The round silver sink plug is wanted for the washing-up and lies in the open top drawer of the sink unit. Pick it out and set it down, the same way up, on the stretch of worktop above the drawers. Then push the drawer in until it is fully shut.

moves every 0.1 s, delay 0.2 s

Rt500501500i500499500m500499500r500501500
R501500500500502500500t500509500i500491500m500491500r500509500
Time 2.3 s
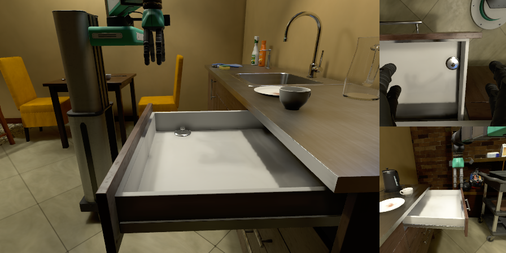C521 R472513442500600500497500600126t518426647i518574647m482574647r482426647e461451464

R502500501500504500500t500512500i500488500m500488500r500512500
R504500501500507500500t500511500i500489500m500489500r500511500
R506500502500511500500t500508499i500490499m500490499r500510499
R507500502500514500500t500506500i500489500m500489500r500511500
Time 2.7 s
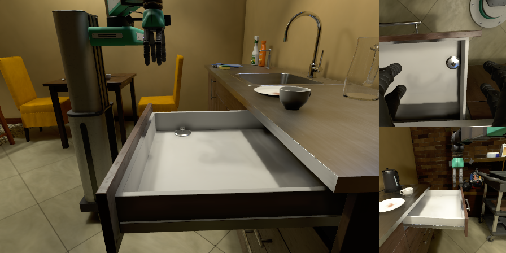C521 R473513442500600500501500600112t518436647i518564647m482564647r482436647e461451464

R508500503500516500500t500505500i500489500m500489500r500511500
R509500503500517500500t500506500i500488500m500488500r500512500
R509500503500517500500t500507500i500489500m500489500r500511500
R509500502500518500500t500508500i500489500m500489500r500511500
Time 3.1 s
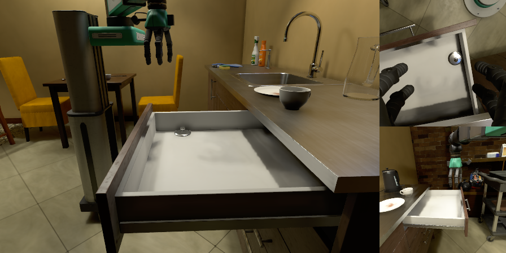C521 R476513443500600500523500597092t518444647i518551647m482551647r482449647e464451465

R509500502500518500500t500508500i500488500m500488500r500512500
R509500503500517500500t500509500i500488500m500488500r500512500
R509500503500517500500t500509500i500488500m500488500r500512500
R509500503500517500500t500509500i500488500m500488500r500512500
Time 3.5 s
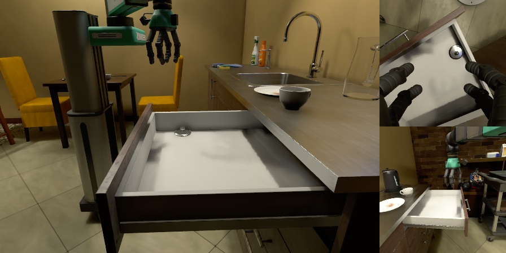C521 R480513444500600500548500588069t518453647i518538647m482538647r482462647e467451466

R509500503500517499500t500512500i500495500m500495500r500505500
R509500503500517499500t500512500i500494500m500494500r500506500
R509500503500517500500t500512500
R509500503500518500500t500504499i500491498m500491498r500509498
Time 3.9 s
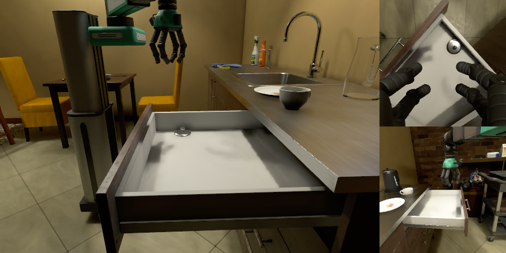C521 R484513446500600500569500572045t518466647i518527647m482527647r482473647e471451467

R509500503500518500500t500514496i500477492m500477492r500523492
R508500502500517500500t500505499i500494498m500494498r500506498
R508500502500517500500t500501501i500506502m500506502r500494502
R509500503500517500500
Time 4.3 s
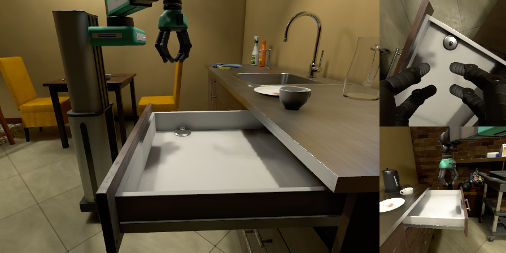C521 R488513447500600500586500551018t518479645i518513643m482513643r482487643e474451468

R509500503500517500500
R508500503500516500500
R507500502500515500500
R506500502500512500500i500501500m500501500r500499500
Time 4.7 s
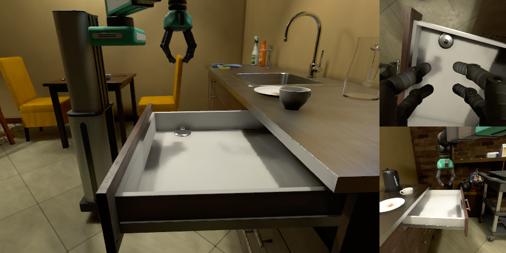C521 R491513448500600500596500527030t518476647i518523647m482523647r482477647e478451469

R505500502500509499500
R504500501500507499500
R503500501500505500500
hold
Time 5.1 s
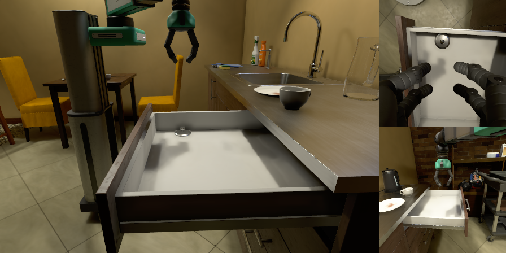C521 R494513449500600500600500510032t518476647i518524647m482524647r482476647e480451470

hold
hold
R500501500
R500505500e500505499
R500510500e500510499
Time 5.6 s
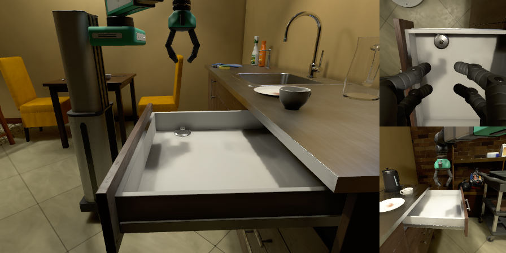C521 R494513449500600500600500507032t518476647i518524647m482524647r482476647e480451470

R500515500e500515499
R500520500e500519499
R500524500e500522499
R500528500e500522499
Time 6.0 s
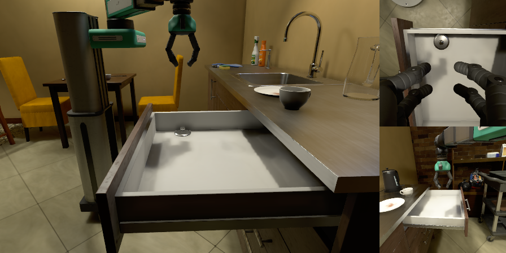C521 R494517449500600500600500507032t518476647i518524647m482524647r482476647e480455470

R500529500e500522499
R500529500e500522499
R500528500e500522499
R500529500e500522499
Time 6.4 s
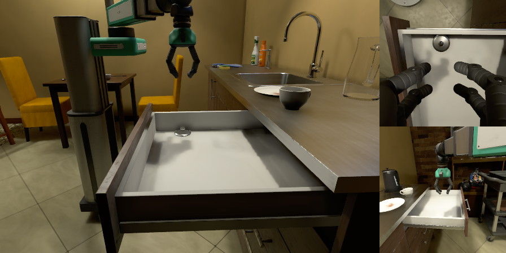C521 R494527449500600500600500507032t518476647i518524647m482524647r482476647e480465470

R500529500e500522499
R500529500e500522499
R500528500e500522499
R500528500e500522499
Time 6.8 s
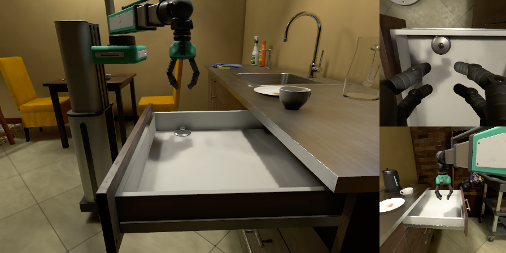C521 R494537449500600500600500507032t518476647i518524647m482524647r482476647e480475470

R500528500e500522499
R500529500e500522499
R500528500e500522499
R500528500e500522499
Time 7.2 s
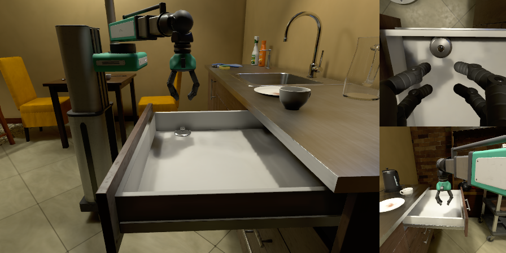C521 R494547449500600500600500507032t518476647i518524647m482524647r482476647e480485470

R500528500e500522499
R500528500e500522499
R500528500e500522499
R500528500e500522499
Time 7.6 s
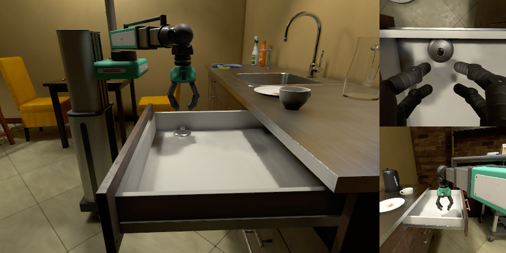C521 R494557449500600500600500507032t518476647i518524647m482524647r482476647e480495470

R500526500e500522499
R500522500e500522499
R500516500e501516499
R500508500e501508499
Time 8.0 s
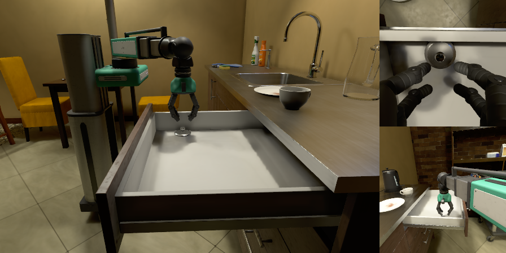C521 R494567449500600500600500507032t518476647i518524647m482524647r482476647e480505470

hold
hold
R498500499
R495500499
